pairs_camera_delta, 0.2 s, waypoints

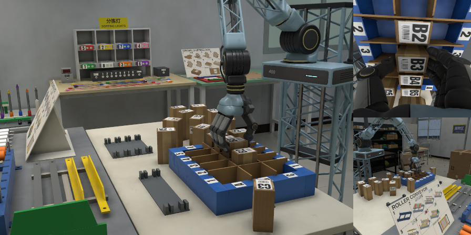R 202 87 1304, 2 97 23, -94 10 -33, 71, tips 0 -49 176, 30 45 178, 0 46 178, -30 43 178. Camera 548, -2 -97 -25

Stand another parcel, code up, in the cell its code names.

position x=+0 y=+1 z=+1 grip=+3 thumb thumb_x=+0 thumb_y=-2 thumb_z=+0 index index_x=+0 index_y=+1 index_z=+0 middle middle_x=+0 middle_y=+2 middle_z=+0 ring ring_x=+0 ring_y=+2 ring_z=+0
